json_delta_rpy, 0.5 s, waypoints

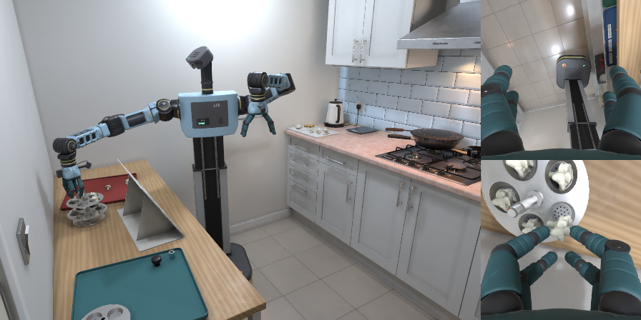R 421 -648 166, 0 0 -100, 82 57 0, 22, tips 19 -20 131, 19 18 131, -19 13 129, -19 -13 129. L 514 162 408, 0 0 -100, 0 -100 0, 112, tips 19 66 131, 19 -66 131, -19 -66 131, -19 66 131. Base. Camera 1848 -182 760, -93 18 -33, 20 98 -3

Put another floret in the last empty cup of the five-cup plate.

{"right": {"position": {"x": 2.2, "y": 1.2, "z": -43.1}, "rotation": {"roll": 0.1, "pitch": 0.1, "yaw": 1.0}, "grip": 0.07, "thumb": {"thumb_x": 0.0, "thumb_y": 1.0, "thumb_z": 0.0}, "index": {"index_x": 0.0, "index_y": -1.0, "index_z": 0.0}, "middle": {"middle_x": 0.0, "middle_y": 0.4, "middle_z": 0.1}, "ring": {"ring_x": 0.0, "ring_y": -0.3, "ring_z": -0.3}}, "left": {"position": {"x": -0.4, "y": -0.5, "z": 0.3}, "rotation": {"roll": -0.1, "pitch": -0.1, "yaw": 0.0}}, "base": {"forward": 0.6, "left": 0.2, "turn_left": 0.0}}
